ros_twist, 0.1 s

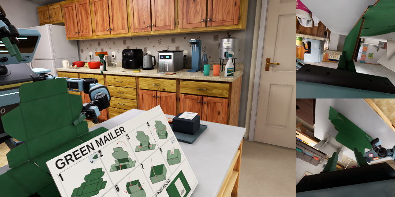R 559 -87 447, 52 3 -85, -66 65 -38, 50. L 643 72 127, 7 -96 -26, 100 6 7, 2. Base. Camera 1443 -475 469, -55 80 -25, 83 56 -3

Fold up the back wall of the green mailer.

right_twist: {linear: {x: 0.004, y: 0.021, z: -0.034}, angular: {x: 0.57, y: 0.14, z: -0.92}}
right_gripper: {position: 0.050}
left_twist: {linear: {x: -0.091, y: 0.092, z: -0.162}, angular: {x: -0.05, y: 0.84, z: 0.00}}
left_gripper: {position: 0.000}
cmd_vel: {linear: {x: 0.000, y: 0.000}, angular: {z: 0.00}}
